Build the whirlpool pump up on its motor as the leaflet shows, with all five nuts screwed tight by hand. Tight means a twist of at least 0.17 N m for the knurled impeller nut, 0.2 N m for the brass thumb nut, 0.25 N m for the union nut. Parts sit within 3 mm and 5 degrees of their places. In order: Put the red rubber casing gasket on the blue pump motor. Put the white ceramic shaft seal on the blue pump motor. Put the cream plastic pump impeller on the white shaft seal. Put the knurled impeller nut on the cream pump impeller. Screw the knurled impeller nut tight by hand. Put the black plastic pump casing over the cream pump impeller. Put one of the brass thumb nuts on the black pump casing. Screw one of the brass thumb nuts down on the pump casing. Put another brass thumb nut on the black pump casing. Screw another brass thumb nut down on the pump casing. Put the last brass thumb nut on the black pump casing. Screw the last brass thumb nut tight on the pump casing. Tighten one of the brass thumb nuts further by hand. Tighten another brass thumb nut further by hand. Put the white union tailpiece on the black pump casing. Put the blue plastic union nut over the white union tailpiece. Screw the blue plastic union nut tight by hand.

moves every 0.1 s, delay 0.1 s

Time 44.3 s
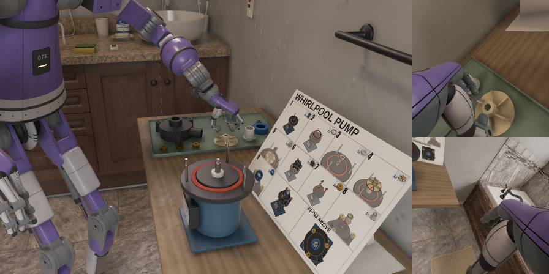C527 R420592371500600500585500447096t515488623i521606624m504606625r487607622e348586415 L519638536500600500400500508023t517480607i517427608m507457574r490460566e450557590

L500520498500498500500
L500513500
hold
L500501500
Lt500497500i500503500
Lt500495500i500505500
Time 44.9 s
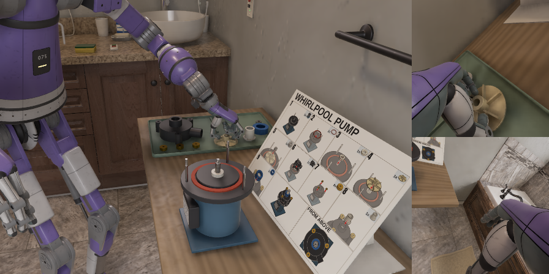C527 R419592371500600500585500447096t515488623i521606624m504606625r487607622e348586415 L519645535500600500400500505023t517480607i517427608m507457574r490460566e447564586

hold
Li501505500
Lt501498500i501505500
Lt501498500i501505500
Lt500497500i500505500
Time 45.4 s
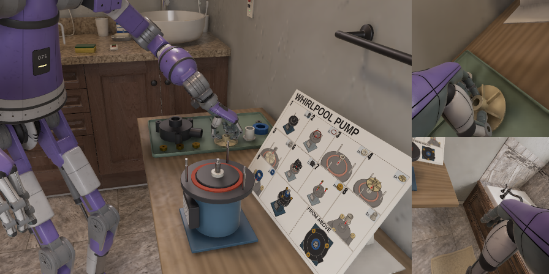C527 R419592371500600500585500447096t515488623i521606624m504606625r487607622e348586415 L519645535500600500400500505014t517474607i518434608m507457574r490460566e447565586

Lt500496499i500505500
Lt500499499i500502499
Lt500496497i501504497m500500497r500500497
Lt501493497i502507496
L500497500i501507496m500500497r500500497
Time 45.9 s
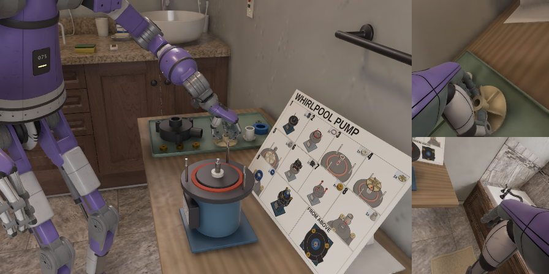C527 R419592371500600500585500447096t515488623i521606624m504606625r487607622e348586415 L519645535500600500400500505011t517473607i518437608m507457573r490460565e447564586

L500494500t500493497i501509496m500500497r500500497
L500491500m500500497
L500489500m500500497r500500497
L500487500
L500486500m500500497r500499497
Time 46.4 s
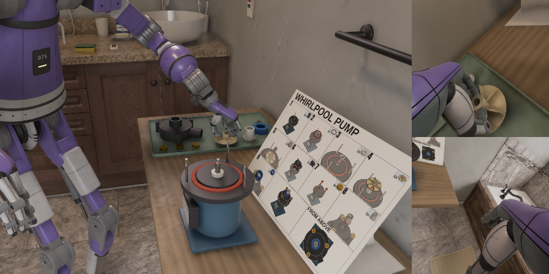C527 R419592371500600500585500447096t515488623i521606624m504606625r487607622e348586415 L519642535500600500400500505010t518471607i518437608m507457568r490460560e448563587

L500490500
hold
Lm500499498r500499498
hold
L500498499
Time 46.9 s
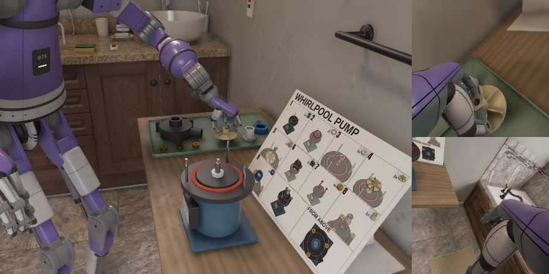C527 R420592371500600500585500447096t515488623i521606624m504606625r487607622e348586415 L519638535500600500400500505010t518471607i518437608m507456564r490458557e448560589

L499487495500499500500e506493502
L499474489500498500500
L498464477500497500500
L497462466500497500500
L495464459500497500500
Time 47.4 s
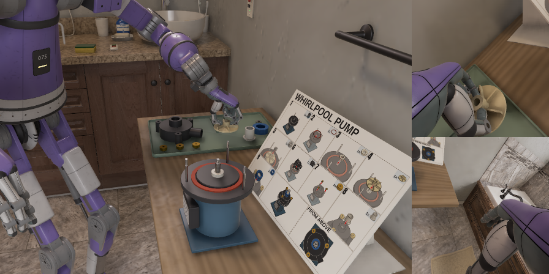C527 R419592371500600500585500447096t515488623i521606624m504606625r487607622e348586415 L518627528501600500400501502010t518471607i518437608m507456564r490458556e451557589

L495468456500497501500
L495470452500496501500
L495473451500496500500
L495475449500497500500
L495476449500497500500
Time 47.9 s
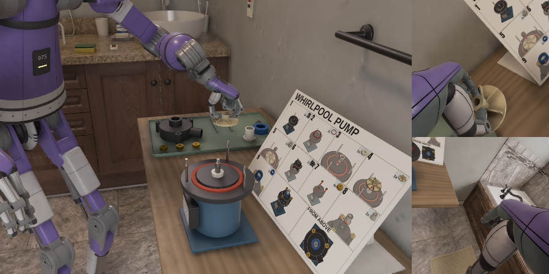C527 R420592371500600500585500447096t515488623i521606624m504606625r487607622e348586415 L516611505500600500400500495010t518471607i518437608m507456564r490458556e458569575

L495478448500497500500e521517446
L495479449500496500500e519512444
L495480447500496500500e517508441
L494481447500497500500
L494483446500497500500
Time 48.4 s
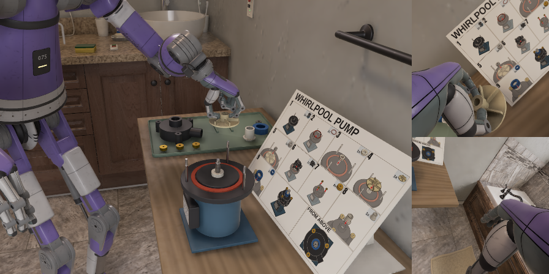C527 R420592371500600500585500447096t515488623i521606624m504606625r487607622e348586415 L513600478500600500401500489010t518471607i518437608m507456564r490458556e468577548

L494484447500497500500
L494485447500497500500
L494486447500497500500
L495488446500496500500e502485445
L494490445500496500500e499482446
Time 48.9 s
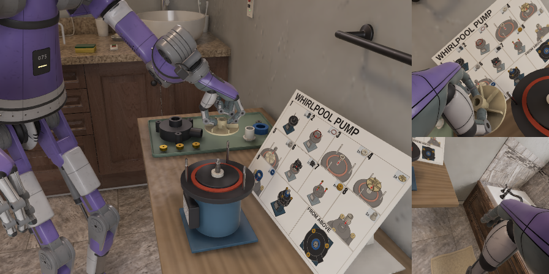C527 R420592371500600500585500447096t515488623i521606624m504606625r487607622e348586415 L511593451500600500401500483010t518471607i518437608m507456564r490458556e471575517

L494494447499497500500e495482450
L494498448499497500500
R500500500 L496506463
L498511475499498499500
L500510489
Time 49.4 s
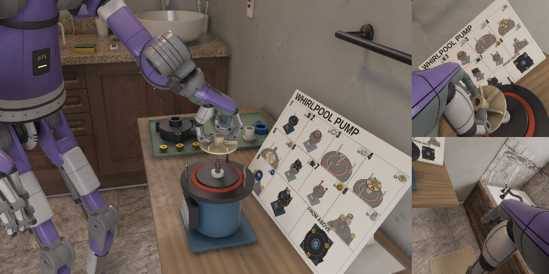C527 R419592371500600500585500447096t515488623i521606624m504606625r487607622e348586415 L508592427500600501402500478010t518471607i518437608m507456564r490458556e469566493

hold
hold
hold
L499507501
L499513501
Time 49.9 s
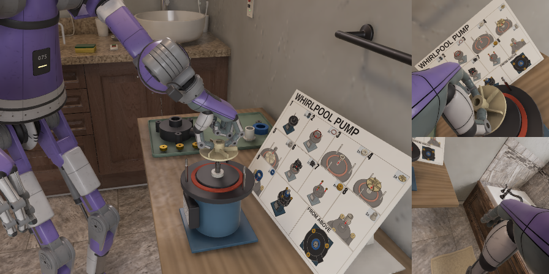C527 R420592371500600500585500447096t515488623i521606624m504606625r487607622e348586415 L508594425500600500403500477010t518471607i518437608m507456564r490458556e467566491

L499517501
L500516501
L500517500
L500516500
L499516500
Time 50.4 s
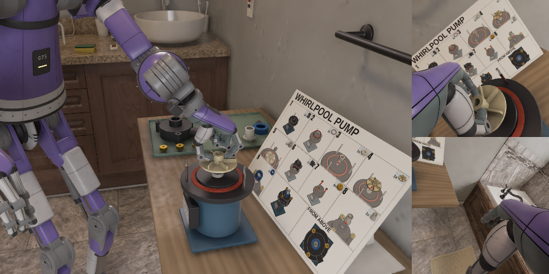C527 R420592371500600500585500447096t515488623i521606624m504606625r487607622e348586415 L508602425500600500403500477010t518471607i518437608m507456564r490458556e465569492

L500515500
L500509500
L500503500
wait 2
Lt500497499i501505498r500499500
Lt501500500i500501500r500500501
Lt500501500i500499500r500501500
Lt500502500i500498500r500501500
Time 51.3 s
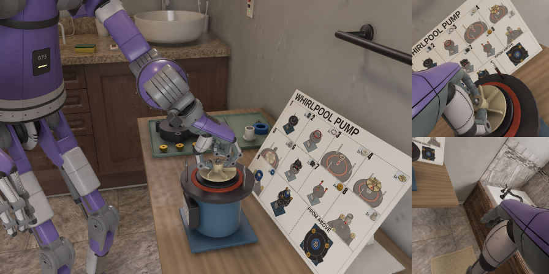C527 R419592371500600500585500447096t515488623i521606624m504606625r487607622e348586415 L508607425500600500403500477011t518471607i518436608m507456564r490458556e464571492

L500501500t499503501i500498500
Lt499504501i500497500
Lt499506500i499494500m500501504r500501503
Lm500500506r500501505
Lt499502499m500500506r500501506
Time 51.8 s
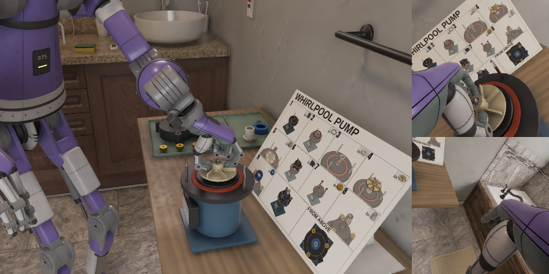C527 R420592371500600500585500447096t515488623i521606624m504606625r487607622e348586415 L508607425500600500403500477019t517478607i517430608m507456566r490459558e464571492

Lt500499499m500500506r500501506
L500494500m500500505r500500505
L500484500
L500473500
L500467500501500501500e510488496
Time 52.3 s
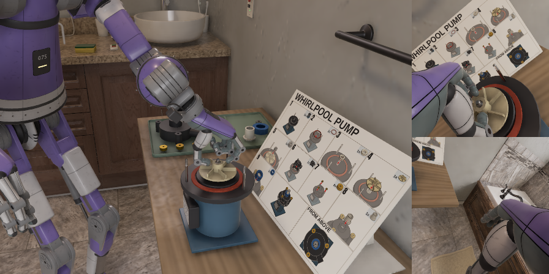C527 R420592371500600500585500447096t515488623i521606624m504606625r487607622e348586415 L508603425501600500403500477020t517478606i517428608m507456574r490460566e464570492

L500467500e510487495
L500474500e507489496
L500482500500500500500
hold
hold
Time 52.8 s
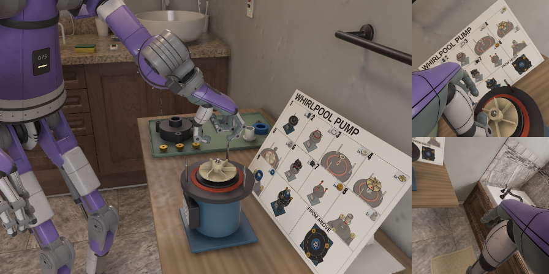C527 R420592371500600500585500447096t515488623i521606624m504606625r487607622e348586415 L508590425500600500403500477020t517478606i517428608m507456574r490460566e468565490

hold
Lt500501502i500499502m500500501
Lt501505509i500492510m499499512
Lt501517516i501479516m498487534
Lt501527515i505472513m499457547
Lt497528507m501443536
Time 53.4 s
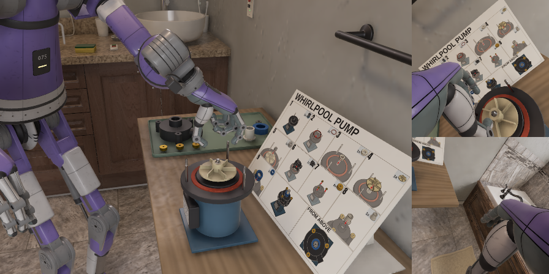C527 R420592371500600500585500447096t515488623i521606624m504606625r487607622e348586415 L508590425500600500403500477043t518489620i517412623m505451600r490460566e468565490

Lt498516501i506492501m502458515
Lt498507499i503496499m501476501
Li502497499
hold
Lt500501500m500498500
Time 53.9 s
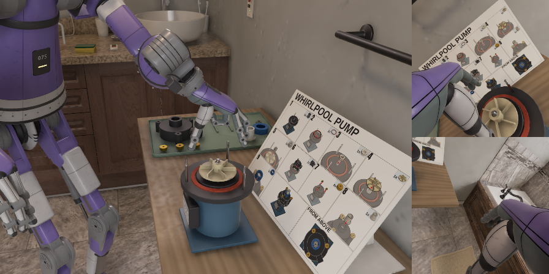C527 R420592371500600500585500447096t515488623i521606624m504606625r487607622e348586415 L508590425500600500403500477096t515511623i523396625m506395625r490460566e468565490

L500499500t500496501i500501500m500501500
L502495507t500489501i500506500m500507500
L505490517t500487501i500511500m500512500
L510492533500501500500t500489500m500512500e507511524
L515498545i500509499m500512500e497523530
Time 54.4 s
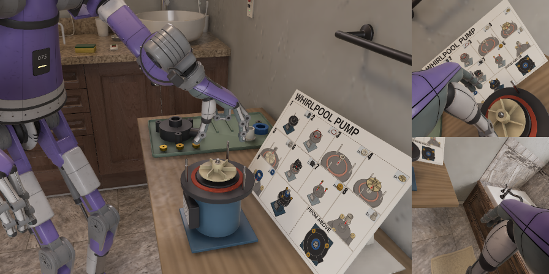C527 R420592371500600500585500447096t515488623i521606624m504606625r487607622e348586415 L509587430500600500403500477082t515501624i523406626m506403625r490460566e469565492

L517504553i500512500m500512500e494527535
L517507555t499497498i500512500m500512500
L517509556501501500500t499492500i500512500m500512500
L516510553t500487500i500510500m500512500
L516512553t500488500i500505500m500505500
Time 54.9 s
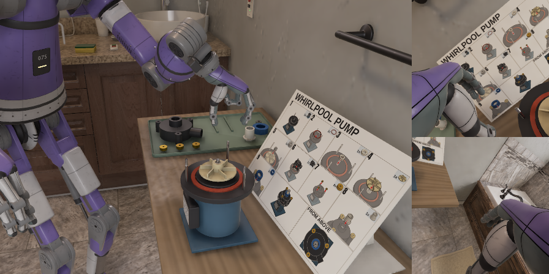C527 R420592371500600500585500447096t515488623i521606624m504606625r487607622e348587415 L517590457500600500402500479053t515491624i523423625m506422625r490460566e469576512

L517513554t500489500i500504500m500504500
L517514555500501500500t500499500m500503500e497504552
L516514553t500501500i501500500m500501500
L517514554500501500500t500497500i501500500m500501500
L516515554t500495499i500502499m500502499
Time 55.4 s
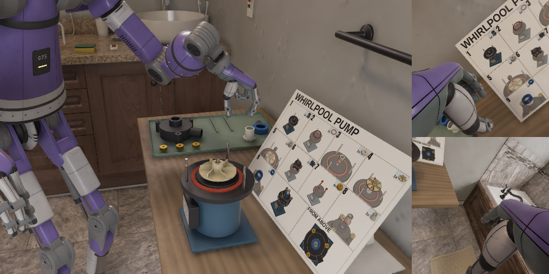C527 R420592371500600500585500447096t515488623i521606624m504606625r487607622e348586415 L525597484500600500402500481039t515482624i524428625m506428625r490460566e467580537

L516515553500501500500t500499500i500501500m501500500
L516516553t500499500m501500500
L516516552t500495500i499502500m500502500r500500499e488491541
L516517553501501500500t500499500i500499500m500499500r500500501
L516518553i500499500
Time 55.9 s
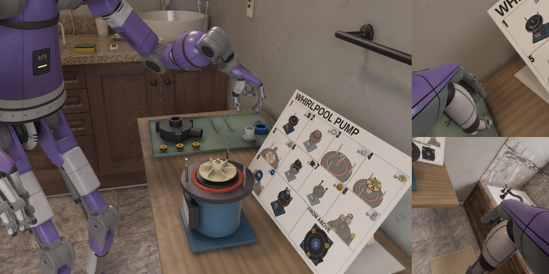C527 R420592371500600500585500447096t515488623i521606624m504606625r487607622e348587415 L534605511500600500402500482031t515476624i523430625m507430625r490460565e461578559

L516518552r500500501
L516519552
L516519552500501499500
L516520552
L516520551500501500500
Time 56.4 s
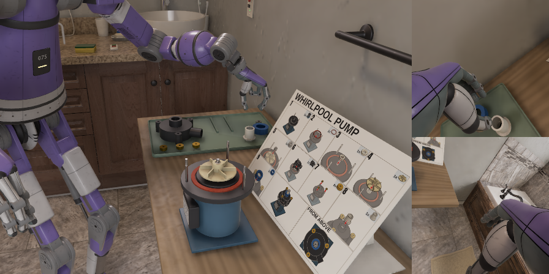C527 R420592371500600500585500447096t515488623i521606624m504606625r487607622e348587415 L542614538500600500401500484035t515478624i524429625m507428625r490460567e455572574

L515522550
L515523550
L514526549500501499500
L514526545
L511525536
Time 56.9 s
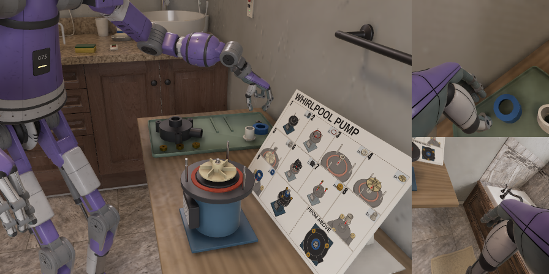C527 R420592371500600500585500447096t515488623i521606624m504606625r487607622e348587415 L549626564500600500401500485035t515478624i524429625m507428625r490460567e453568580

L508523525
L504516512
hold
hold
hold
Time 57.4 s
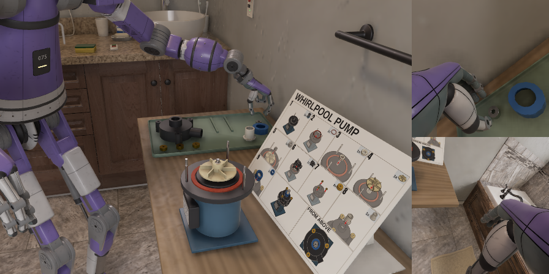C527 R420592371500600500585500447096t515488623i521606624m504606625r487607622e348587415 L552634573500600500401500486035t515478624i524429625m507428625r490460567e456568578

hold
hold
L499508496
L499516494
L499522495
L500520498500501500500
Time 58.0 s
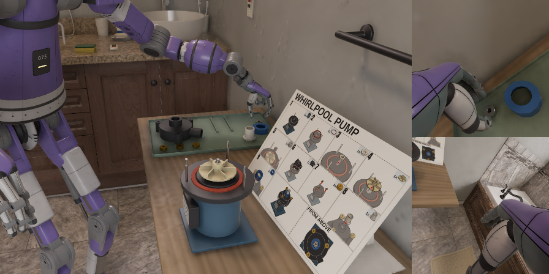C527 R420592371500600500585500447096t515488623i521606624m504606625r487607622e348587415 L552637572500600500401500485035t515478624i524429625m507428625r490460567e456569576

L500513500
hold
L500501500
Lt500498500i500502500m499502500
Lt500492500i500508500m500508500
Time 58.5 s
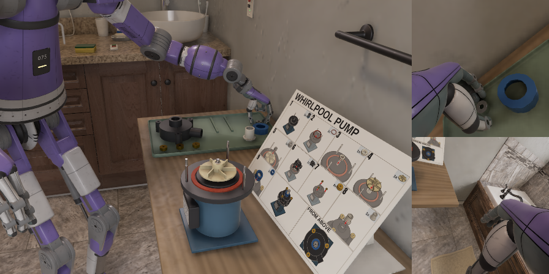C527 R419592371500600500585500447096t515488623i521606624m504606625r487607622e348587415 L552643571500600500401500486034t515478624i524429625m507429625r490460567e457571574

Lt500493500i500506500m500505500
Lt500495499i500501499m500501499r500500499
Lt501490498i499504499m499503499r500500497
Lt501486496i499506498m499506498
Li499506499m500506499r500500497
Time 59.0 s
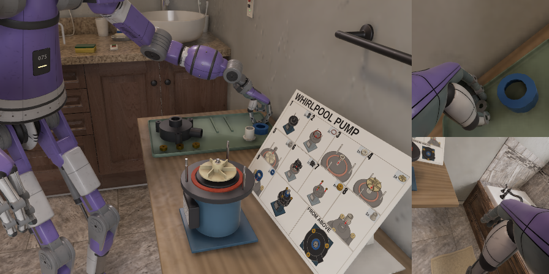C527 R420592371500600500585500447096t515488623i521606624m504606625r487607622e348587415 L552643571500600500401500486018t515468623i523435625m506435624r490460565e457571574

Lr500500497
Li499506499r500500497
L500496500m500506498r500500497
L500492500r500500497
L500485500
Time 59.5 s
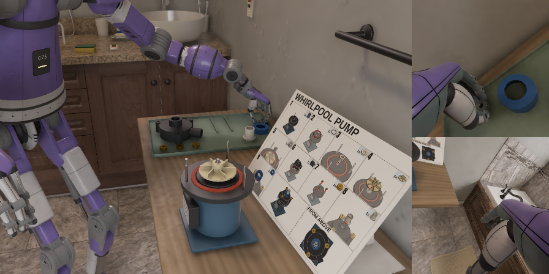C527 R420592371500600500585500447096t515488623i521606624m504606625r487607622e348587415 L552642571500600500401500486016t516467623i523436625m506437624r490460560e457571574

L500483500r500499497
L500486501
hold
Lr500499499
hold
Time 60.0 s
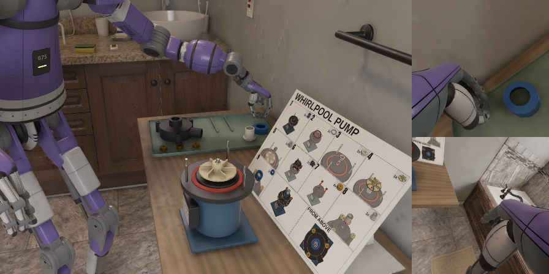C527 R420592371500600500585500447096t515488623i521606624m504606625r487607622e348587415 L552636571500600500401500486016t515467623i523436625m506437624r490458556e456569577

L500498498
L498489491500498500500
L494479481500496500500
L490473468500495500500e493501504
L487473458500494501500e495504499
L485474451500494501500
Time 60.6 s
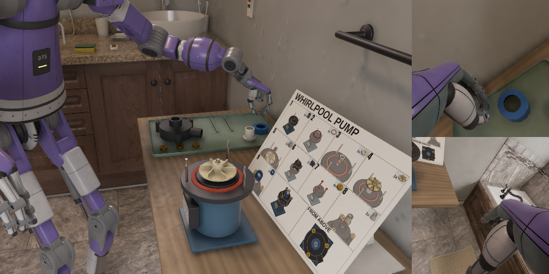C527 R420592371500600500585500447096t515488623i521606624m504606625r487607622e348586415 L550629564500600500402500482016t515467623i523436625m506437624r490458556e453569578

L485477450500494500500
L485477449500493500500
L485479448500493501500
L484480448500494501500
L484481448500494500500
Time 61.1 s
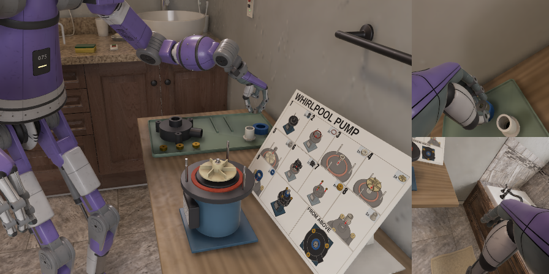C527 R420592371500600500585500447096t515488623i521606624m504606625r487607622e348586415 L542617539500600500405500470016t515467623i523436625m506437624r490458556e454575571

L484482448500494500500
L484482447500494501500
L485482448500494501500e515507462
L485483448500494500500e515505460
L484484448500494500500
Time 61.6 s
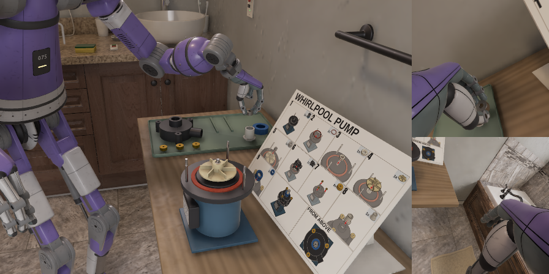C527 R420592371500600500585500447096t515488623i521606624m504606625r487607622e348586415 L534608512500600500408500460016t515467623i523436625m506437624r490458556e460581554

L484485448499494501500
L484484447499493501500
L484485447500493500500
L485486449500494500500e488505433
L485487451500495500500e474506424
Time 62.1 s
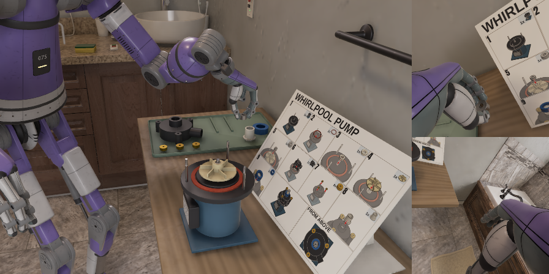C527 R420592371500600500585500447096t515488623i521606624m504606625r487607622e348587415 L526599485500600500414500449016t515467623i523436625m506437624r490458556e465582530

L483489450500494501500e471499426
L484488449501494500500t499491498r500499500e478489435
L484489448501494500500e482483443
L484490447500494500500e486478450
L483490445500494499500t500489497i500506498m500506498e488474454
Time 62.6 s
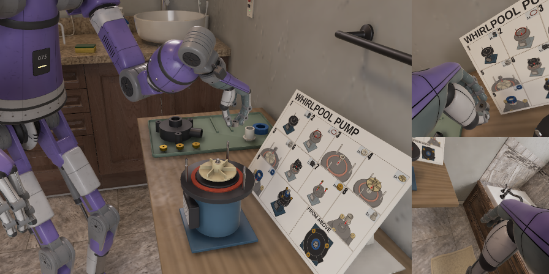C527 R420592371500600500585500447096t515488623i521606624m504606625r487607622e348587415 L518593459499600500420499440016t515468624i523437625m506437624r490457556e454579495

L483491446500494499500
L484494447500494500500
L484497449500494500500e503465469
L487504459500495500500e506470480
L492509473499496500500e506478488
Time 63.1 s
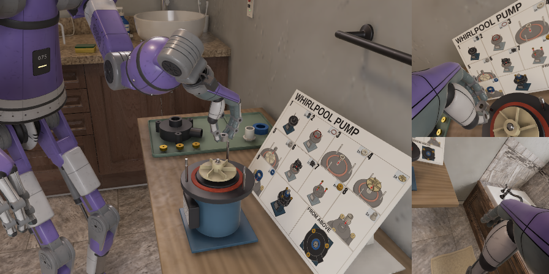C527 R420592371500600500585500447096t515488623i521606624m504606625r487607622e348587415 L510589432500600501427500432016t515468624i524438625m506437625r490457556e451563474

L496509485e503488494
hold
Lt501488497i499505499
hold
hold
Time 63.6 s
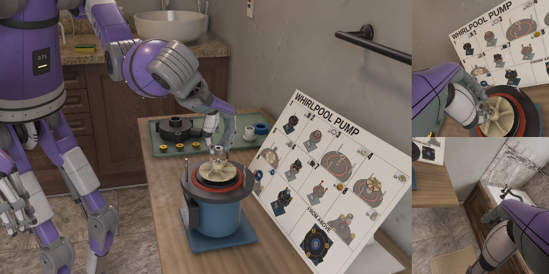C527 R420592371500600500585500447096t515488623i521606624m504606625r487607622e348586415 L508592424500600500429500429015t515468624i524438625m506437625r490457556e453557471

L500505501
L501510501
L501513501e503502503
L500513500e505502504
L500509500
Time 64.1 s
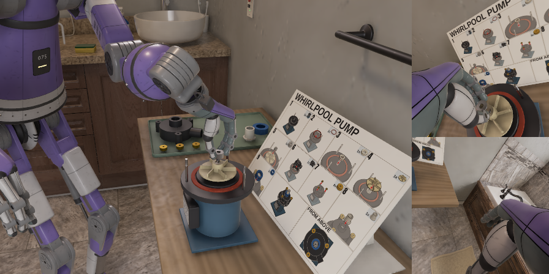C527 R420592371500600500585500447096t515488623i521606624m504606625r487607622e348586415 L508595424500600500429500429015t515467624i524437625m506437625r490457556e453558471

hold
hold
hold
L502501501500521500500t502486495i499506498m499507497e510520521
L502501500500543500500t502484495i498507498m499508497e524534545
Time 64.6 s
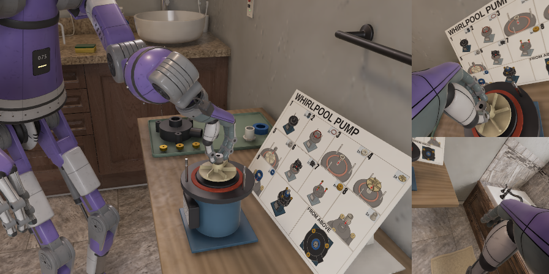C527 R419592371500600500585500447096t515488623i521606624m504606625r487607622e348586415 L508597424500600500428500430015t515468624i524438625m506437624r490457556e454558472

L500501500500556499500t503483494e539530561
L499501501500558500500t503481493e540517562
L499501501500559501500
L500501501500560501500t500482494e526506553
L500501500500560501500
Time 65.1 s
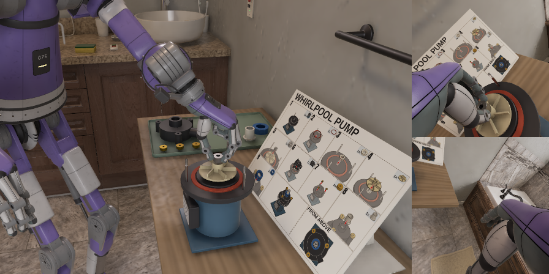C527 R420592371500600500585500447096t515488623i521606624m504606625r487607622e348586415 L508597424500600500402500520014t517467624i523439625m505439624r490457556e469570498

L500501500500559501500e518497538
L500501500500560501500
L500501501499559500500
L500501501499559500500
L500501501499559501500t499484494
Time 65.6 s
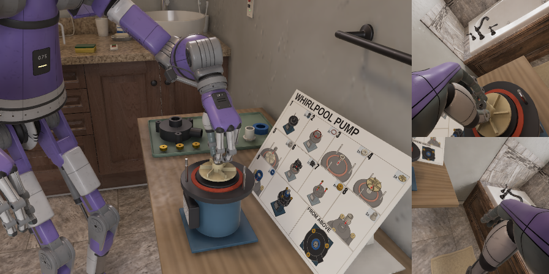C527 R420592371500600500585500447096t515488623i521606624m504606625r487607622e348586415 L508597425500600501467499594014t516467624i523438625m505438624r490457556e479567516

L500501500499558501500
L500501500499557501500
L500500500499539500500
L499500499t499483494i499508497m501508497
L499500499500503500500
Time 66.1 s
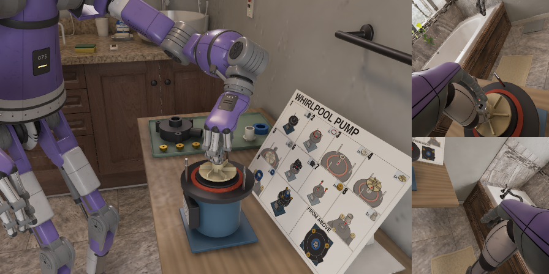C527 R420592371500600500585500447096t515488623i521606624m504606625r487607622e348586415 L508597425500600500549500587014t516467623i523438625m505438624r490457556e484555507

hold
hold
L500500499t500485495i499506498m500507497
L500500499500496500500t500494498i500502499m500503499
L501501499501477500500t500501500i500499500m500499500
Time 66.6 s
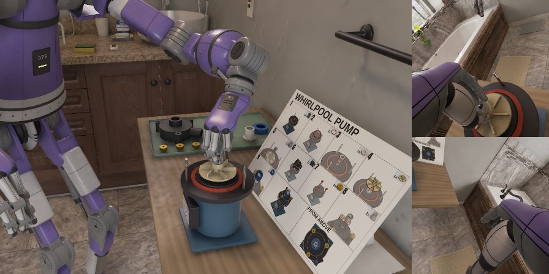C527 R420592371500600500585500447096t515488623i521606624m504606625r487607622e348586415 L508597425500600500549500587014t515468624i524439624m506438624r490457556e484555506

L501501500501456500500t500501500
L501501500500445499500t500501500i500498500m500498500
L501500500499442499500t500501500i500498500m500497500
L500500499499442500500t500501500
L500500500500442500500i499499500
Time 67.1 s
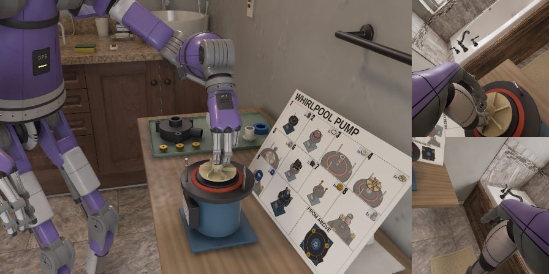C527 R420592371500600500585500447096t515488623i521606624m504606625r487607622e348586415 L508597425500600500472500596020t515471624i524436624m506435624r490457556e482563517

L500500499500441500500
L500499499500440499500
L500499499500440499500
L500499500501441499500i500501500
L500500500501442500500e480489449
